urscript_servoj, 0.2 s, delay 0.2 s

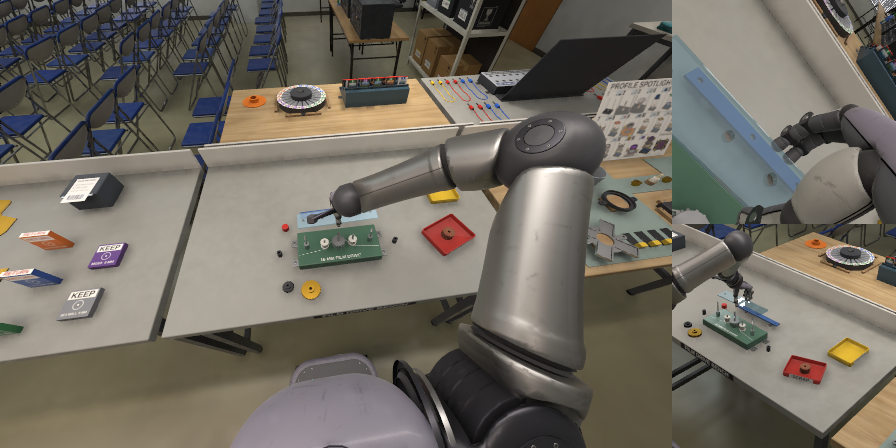R joints 125 27 37 113 58 43 -79, 518 -68 926, 1 0 -100, 100 1 1, 47, tips 13 9 105, 20 69 105, 5 69 105, -8 36 47. Torso joints 789. Base. Head -8 55. Camera 122 -11 1451, 57 -8 -82, -14 -99 0
servoj([2.1732, 0.4673, 0.6409, 1.9735, 1.0143, 0.7482, -1.3732])
rq_move(105)
set_thumb([0.013, 0.009, 0.105])
set_index([0.020, 0.069, 0.105])
set_middle([0.005, 0.069, 0.105])
set_ring([-0.008, 0.036, 0.047])
set_torso([0.789])
set_base([0.000, 0.000, 0.0000])
set_head([-0.1380, 0.9596])

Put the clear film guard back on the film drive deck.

servoj([2.1710, 0.5129, 0.6376, 2.1378, 0.8796, 0.8388, -1.2279])
rq_move(152)
set_thumb([0.013, 0.023, 0.103])
set_index([0.019, 0.062, 0.105])
set_middle([0.004, 0.063, 0.104])
set_ring([-0.008, 0.035, 0.047])
set_head([-0.1366, 0.9576])
